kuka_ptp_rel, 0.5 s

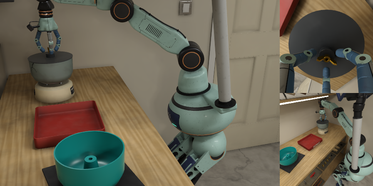R joints 18 39 36 3 95 64, 587 -186 234, 1 0 -100, 14 -99 0, 50, tips 0 -33 147, 28 16 146, -29 17 147. Torso joints 209. Base. Camera 568 1246 585, -26 -89 -38, -96 28 0

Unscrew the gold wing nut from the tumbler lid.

PTP_REL {A1 -0.14, A2 0.46, A3 -0.82, A4 -0.45, A5 0.40, A6 59.74}
GRIP(31.0)
SET_thumb({thumb_x 0.0, thumb_y 11.8, thumb_z 0.0})
SET_index({index_x -9.7, index_y -6.0, index_z 0.2})
SET_middle({middle_x 11.0, middle_y -6.1, middle_z 0.3})
